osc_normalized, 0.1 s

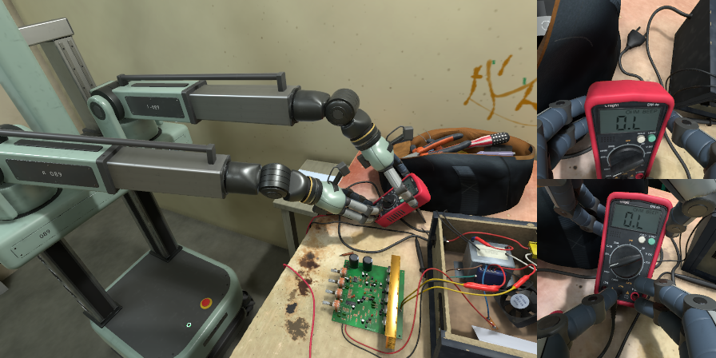R 782 224 802, 65 54 -53, 68 -73 9, 16, tips 0 -18 145, 12 16 146, -12 15 146. L 849 274 834, 57 10 -82, 36 -93 13, 70, tips 0 45 145, 12 -43 146, -12 -41 147. Camera 933 -313 1288, -52 64 -56, 83 53 -17

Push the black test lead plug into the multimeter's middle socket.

[0.005, 0.004, -0.003, 0.000, 0.000, 0.000, 0.78, 0.000, 0.000, 0.000, 0.000, 0.000, 0.000, 0.000, 0.000, 0.000, -0.002, -0.001, 0.003, 0.000, 0.000, 0.000, 0.13, 0.000, 0.000, 0.000, 0.000, 0.000, 0.000, 0.000, 0.000, 0.000]
